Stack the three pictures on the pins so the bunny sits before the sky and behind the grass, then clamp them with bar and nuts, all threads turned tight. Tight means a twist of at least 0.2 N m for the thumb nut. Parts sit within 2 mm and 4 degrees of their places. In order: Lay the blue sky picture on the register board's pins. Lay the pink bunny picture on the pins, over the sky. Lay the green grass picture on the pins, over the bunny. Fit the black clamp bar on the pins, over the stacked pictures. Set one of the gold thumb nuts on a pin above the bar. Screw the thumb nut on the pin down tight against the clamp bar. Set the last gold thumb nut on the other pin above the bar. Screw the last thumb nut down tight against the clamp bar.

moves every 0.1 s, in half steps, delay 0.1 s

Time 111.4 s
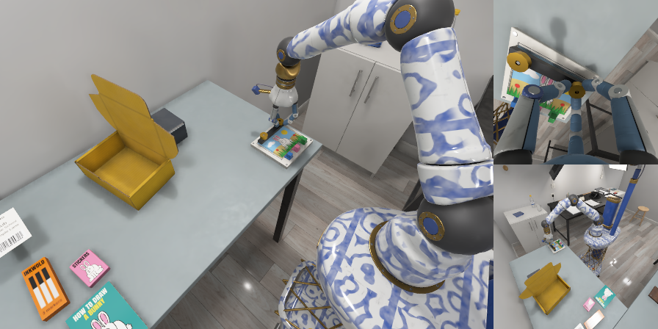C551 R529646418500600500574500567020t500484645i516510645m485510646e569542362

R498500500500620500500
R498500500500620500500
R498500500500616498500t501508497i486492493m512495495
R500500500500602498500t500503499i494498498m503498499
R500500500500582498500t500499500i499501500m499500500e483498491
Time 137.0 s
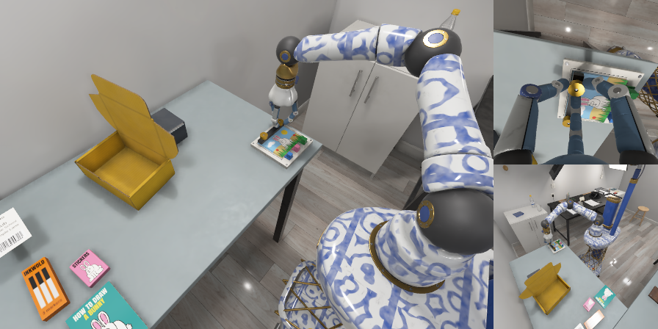C551 R528646418501600500544499410023t500480647i518510647m485509647e594562376

R500500498500602500500i478489488m518488489
R498500498500606500500t500518491i477488486m520487486e489480492
R498500498500608500500t500520489i475487484m522486484
R498498498500608500500t500521489i473487484m523485484
R498498498500608500500i473488484e483480491
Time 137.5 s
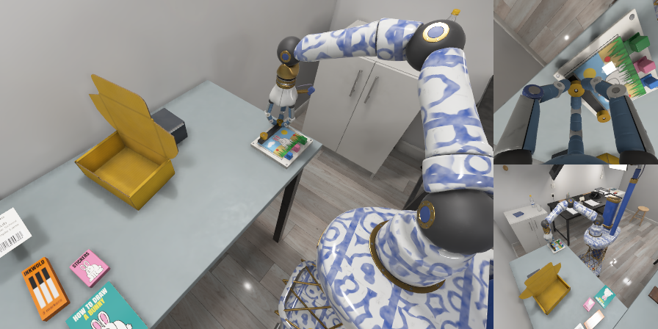C551 R529646419500600500456500410019t500482646i517508646m486509646e591557374

R498500498498608500500
R498498498498610500500
R498498498500608500500
R496498497500608500500e479480489
R496500497500608500500
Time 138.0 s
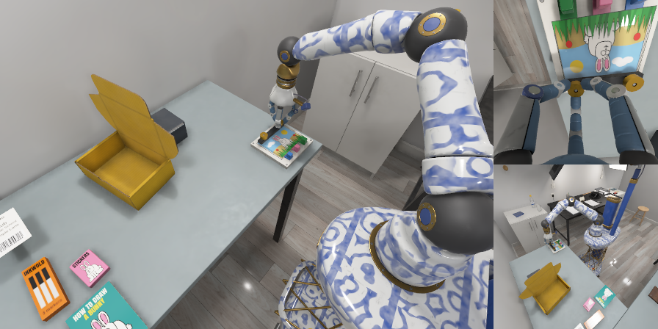C551 R529646419500600500401500490019t500482646i516508646m485509646e586551371

R498500498500608500500
R498498498500608500500i474489484m524485483e477484489
R498500500498610500500
R498500500500608500500
R498500500500606498500
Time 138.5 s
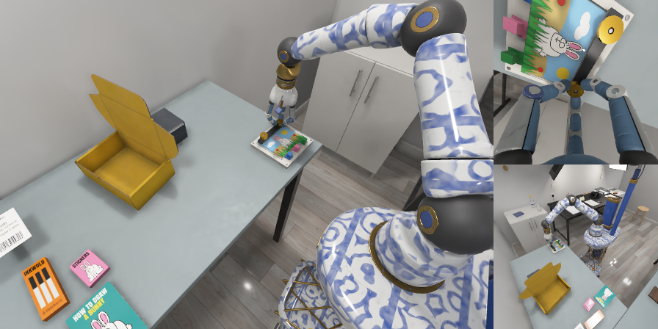C551 R529646418500600500438500579019t500482646i515508646m484508646e580547368

R498498500500594500500e479490491
R498498500500576500500
R498500500500544500500
Rt500518491i478491487m521485485
Rt500515493i481493490m519486488
